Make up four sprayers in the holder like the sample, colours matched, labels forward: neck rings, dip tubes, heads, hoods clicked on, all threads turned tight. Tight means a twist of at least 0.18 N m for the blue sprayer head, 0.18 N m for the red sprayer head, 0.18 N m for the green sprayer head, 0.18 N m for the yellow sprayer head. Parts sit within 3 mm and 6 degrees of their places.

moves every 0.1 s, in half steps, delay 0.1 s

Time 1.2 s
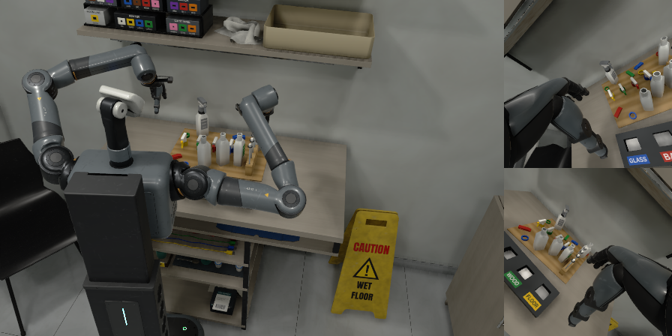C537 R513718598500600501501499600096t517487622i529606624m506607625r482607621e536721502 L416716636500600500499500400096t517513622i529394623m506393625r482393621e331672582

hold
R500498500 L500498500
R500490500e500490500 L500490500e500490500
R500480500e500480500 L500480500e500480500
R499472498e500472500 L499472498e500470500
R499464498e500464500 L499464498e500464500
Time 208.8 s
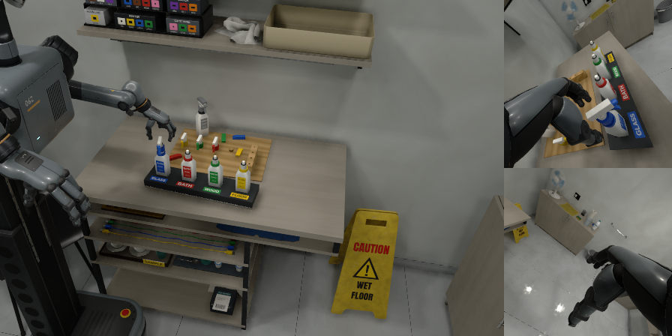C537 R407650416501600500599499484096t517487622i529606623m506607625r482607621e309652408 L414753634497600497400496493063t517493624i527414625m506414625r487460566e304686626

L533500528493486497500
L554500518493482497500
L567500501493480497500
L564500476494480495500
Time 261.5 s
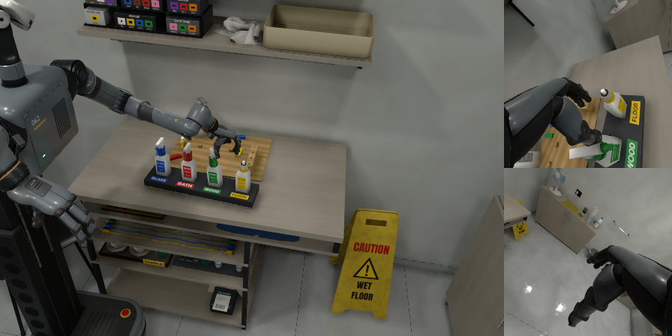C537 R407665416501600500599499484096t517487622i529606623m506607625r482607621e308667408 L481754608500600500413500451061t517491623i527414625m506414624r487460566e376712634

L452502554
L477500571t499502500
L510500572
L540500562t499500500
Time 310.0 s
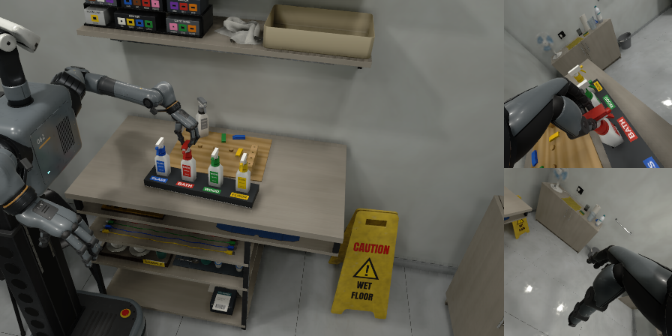C537 R407680416501600500599499484096t517487622i529606623m506607625r482607621e309683408 L442750620499599489404502528015t516471623i525439624m506440624r486457556e333699652

hold
hold
L500504500t504472489i499514495m500513494
L500508500t501490497i500505498m500505498
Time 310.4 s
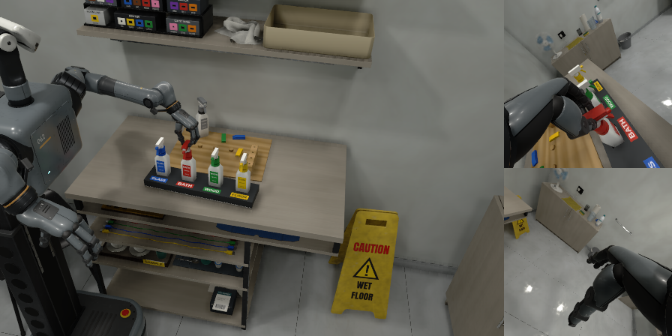C537 R407680416501600500599499484096t517487622i529606623m506607625r482607621e309683408 L443750620498599489404502528015t516471623i525439624m506440624r486457556e333700652

L500508500t500501500i500499500m500499500
L502500499t500501500i500499500m500499500
L506476501t500501500i500498500m500498500
L516454506502500499500t500501500i500498500m500498500
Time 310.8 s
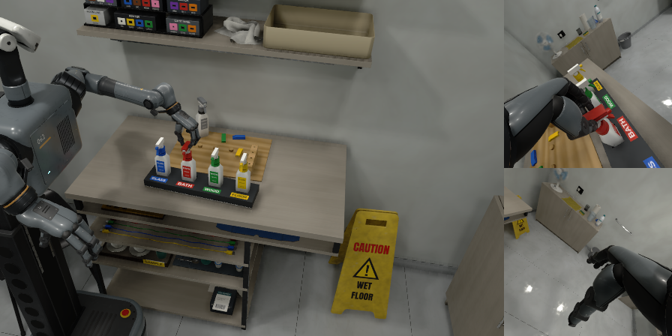C537 R407680416501600500599499484096t517487622i529606623m506607625r482607621e309683408 L443752620498599489404501528019t516473623i525438624m506438624r486457556e333700652

L550458518506500498500t500504500i501494500m500494500r500501502
L584472531509500499500t500509500i501489500m500489500r500501505
L600478537510500500500t500511500i501488500m500487500r500502506
L597478536510500500500t500508500i501491500r500502506e591462514
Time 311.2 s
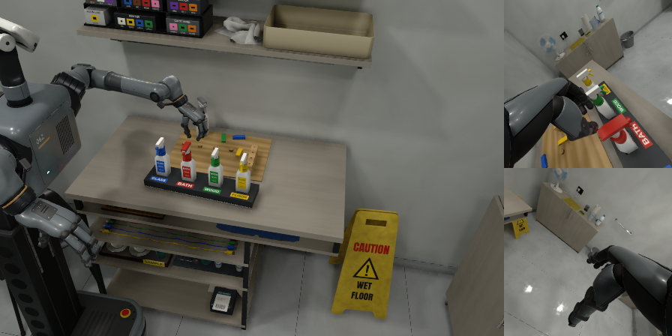C537 R406680416501600500599499484096t517487622i529606623m506607625r482607621e309683408 L452744624499600493404501528029t516477623i525432624m506432624r487458558e343697655

L577478531509500499500m500495500r500501505e569466507
L552482522508500497500t501501500r500500504e548476502
L524490510
L507496503
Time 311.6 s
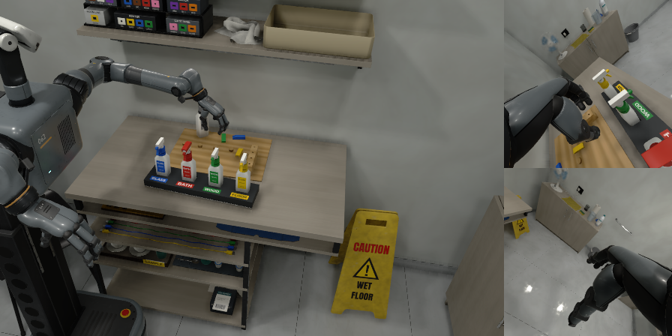C537 R407680416501600500599499484096t517487622i529606623m506607625r482607621e309683408 L470740631499600499404499528045t516485623i526423624m506423624r487460565e359690657

hold
hold
hold
hold
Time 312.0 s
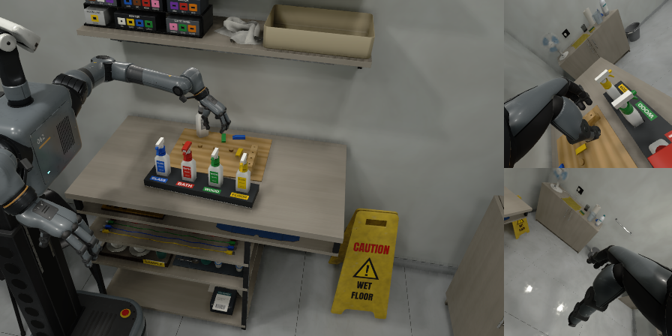C537 R407680416501600500599499484096t517487622i529606623m506607625r482607621e309683408 L470739631500600500404500528045t517485623i526423624m506423624r487460566e360690657

Le496514498
Le499542491
Le500560486
Le502564482
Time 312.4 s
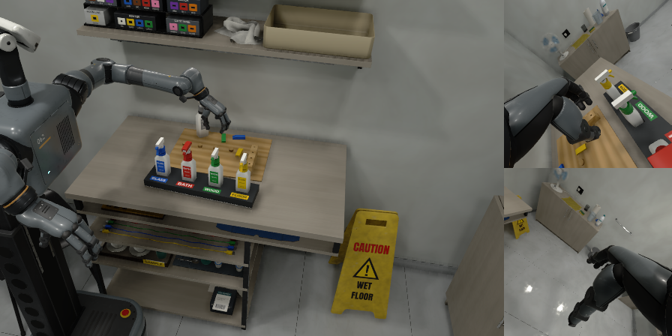C537 R407680416501600500599499484096t517487622i529606623m506607625r482607621e309683408 L470739631500600500404500528045t517485623i526423624m506423624r487460566e360697655

L500502500e503560480
Le502538486
hold
hold
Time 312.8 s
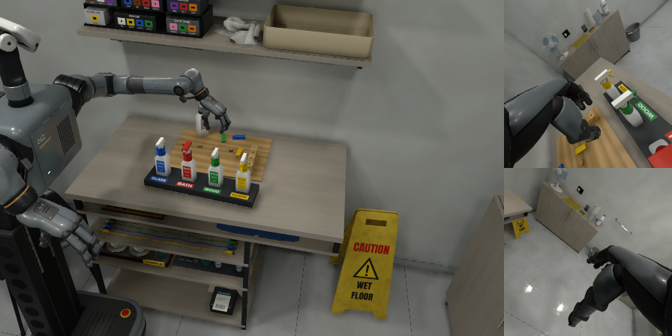C537 R407680416501600500599499484096t517487622i529606623m506607625r482607621e309683408 L471740631500600500404500528045t517485623i526423624m506423624r487460566e360705652

hold
hold
hold
B503500500
B509500500
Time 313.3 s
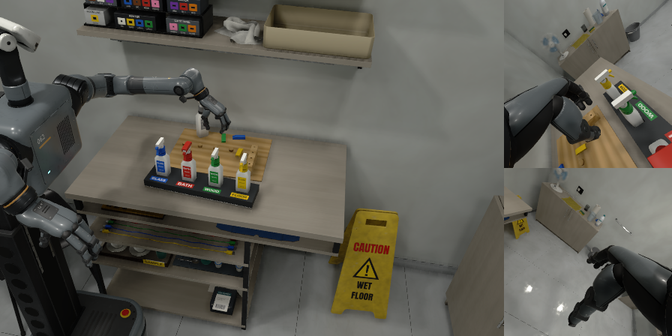C537 R407680416501600500599499484096t517487622i529606623m506607625r482607621e309683408 L471739631500600500404500528045t517485623i526423624m506423624r487460566e361705652

B516500500
B524500500
B531500500
B538500500
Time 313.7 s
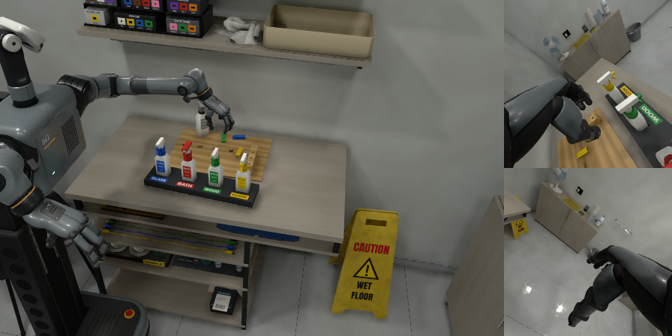C537 R412680416501600500599499484096t517487622i529606623m506607625r482607621e315683407 L476739630500600500404500528045t517485623i526423624m506423624r487460566e367705651

B544500499
B550500499
B555500500
B560500500
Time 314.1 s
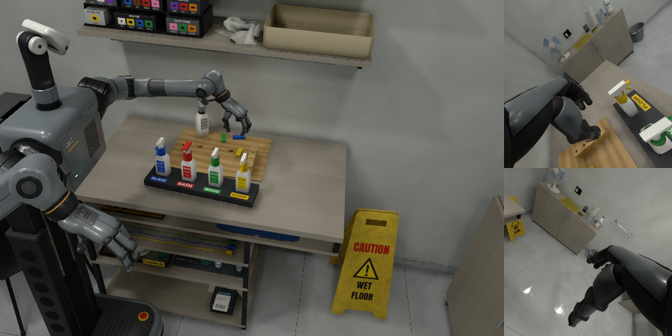C537 R431680412501600500599499484096t517487622i529606623m506607625r482607621e333683404 L494739627500600500404500528045t517485623i526423624m506423624r487460566e385705648

B564500500
B567500500
B570500500
B572500500
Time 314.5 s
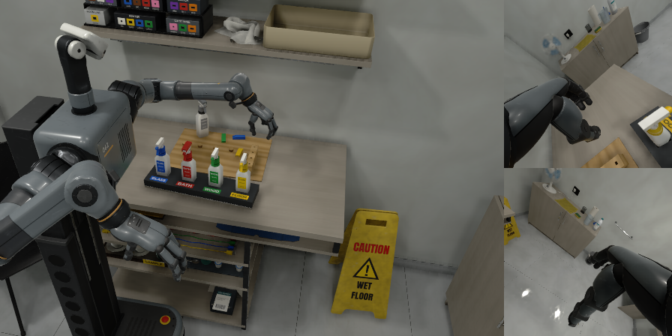C537 R462680407501600500599499484096t517487622i529606623m506607625r482607621e367683398 L525739622500600500404500528045t517485623i526423624m506423624r487460566e419705643

B573500500
B573500500
B572500500
B571500500
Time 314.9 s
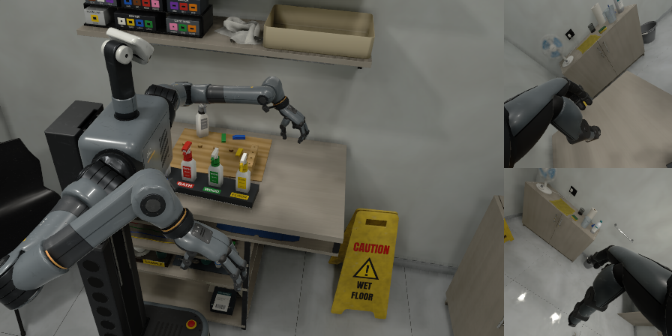C537 R493680402501600500599499484096t517487622i529606623m506607625r482607621e398683393 L556740617500600500404500528045t517485623i526423624m506423624r487460566e450705637

B569500500
B566500500
B562500500
B558500500
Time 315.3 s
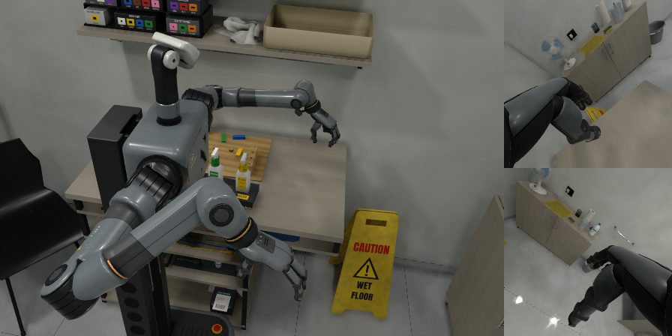C537 R519680398501600500599499484096t517487622i529606623m506607625r482607621e420683389 L582740613500600500404500528045t517485623i526423624m506423624r487460566e472705634

B553500500
B548500500
B542500500
B535500500
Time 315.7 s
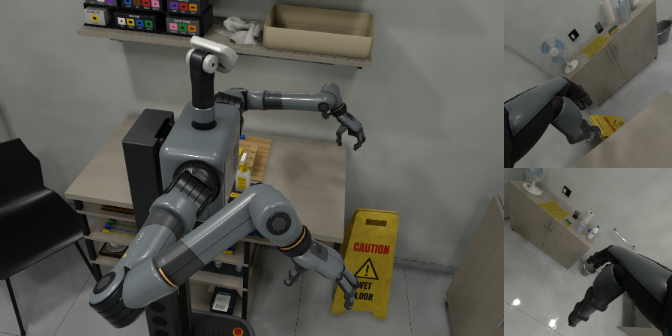C537 R542680394501600500599499484096t517487622i529606623m506607625r482607621e443683385 L605740609500600500404500528045t517485623i526423624m506423624r487460566e495705630

B528500500
B521500500
B514500500
B507500500
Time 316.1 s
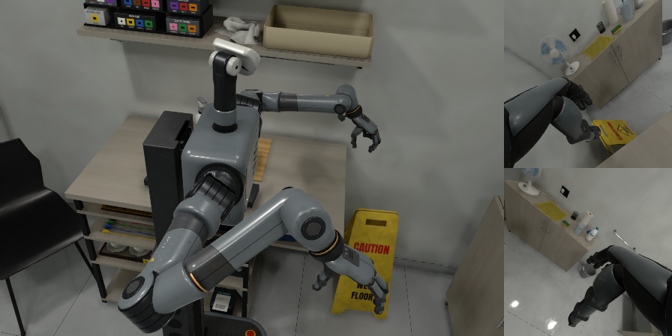C537 R555680392501600500599499484096t517487622i529606623m506607625r482607621e456683383 L618740607500600500404500528045t517485623i526423624m506423624r487460566e507705628

hold
hold
hold
hold
